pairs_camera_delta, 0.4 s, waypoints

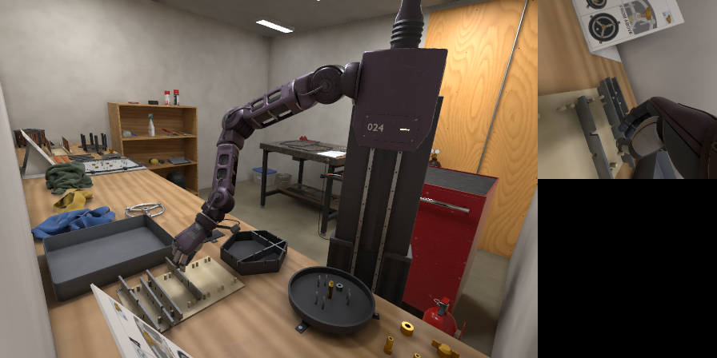R -234 236 711, -39 85 34, -42 17 -89, 7, tips 12 29 104, 20 49 105, 5 49 106, -8 34 55, -18 32 50. Base. Camera 521, 6 -96 -27

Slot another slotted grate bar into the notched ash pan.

position x=-96 y=+35 z=-66 rotation rx=-0.5 ry=+17.4 rz=+4.1 grip=+1 thumb thumb_x=+0 thumb_y=+1 thumb_z=+0 index index_x=+0 index_y=+0 index_z=+0 middle middle_x=-1 middle_y=-1 middle_z=+0 ring ring_x=+0 ring_y=+0 ring_z=-1 little little_x=+0 little_y=+0 little_z=+0 | base forward=+0 left=+0 turn_left=+0.0
